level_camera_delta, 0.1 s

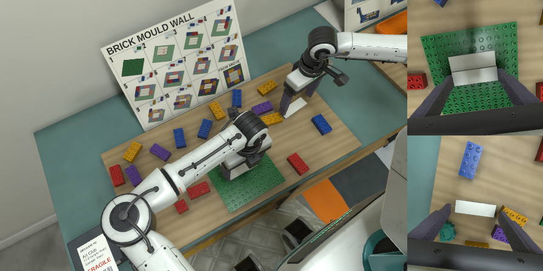R 247 775 475, 0 100 0, -82 0 -58, 103. L 63 790 263, 0 100 0, 87 1 49, 95. Base. Camera 834, -6 90 43, 100 6 0

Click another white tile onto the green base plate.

R500500500 L498503501500500500490 B500500500
